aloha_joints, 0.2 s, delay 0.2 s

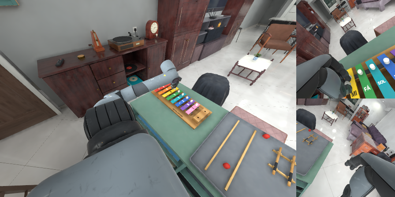R joints -31 69 75 126 94 -99 12, 336 -502 365, 0 0 -100, 100 0 0, 96, tips 17 -13 122, 29 106 123, 6 107 125, -18 107 121. L joints 0 55 6 106 39 -72 31, 542 504 90, -1 -1 -100, -94 -34 1, 5, tips 17 -34 123, 24 -56 125, 6 -55 125, -14 -43 56. Torso joints 600. Base. Head 62 46. Camera 88 71 576, 33 61 -72, 88 -47 0
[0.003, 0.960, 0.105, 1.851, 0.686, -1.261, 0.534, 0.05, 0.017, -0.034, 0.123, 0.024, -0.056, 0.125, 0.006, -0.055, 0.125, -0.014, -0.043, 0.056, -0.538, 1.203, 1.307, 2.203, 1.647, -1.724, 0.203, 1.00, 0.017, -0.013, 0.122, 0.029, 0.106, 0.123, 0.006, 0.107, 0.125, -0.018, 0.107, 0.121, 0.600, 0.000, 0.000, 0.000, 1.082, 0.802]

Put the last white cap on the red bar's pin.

[0.120, 1.011, 0.116, 1.560, 0.794, -1.175, 0.352, 0.00, 0.018, -0.043, 0.121, 0.023, -0.051, 0.123, 0.006, -0.051, 0.123, -0.013, -0.042, 0.057, -0.538, 1.203, 1.307, 2.203, 1.647, -1.724, 0.203, 1.00, 0.017, -0.013, 0.122, 0.029, 0.106, 0.124, 0.006, 0.107, 0.125, -0.018, 0.107, 0.121, 0.600, 0.000, 0.000, 0.000, 1.081, 0.802]
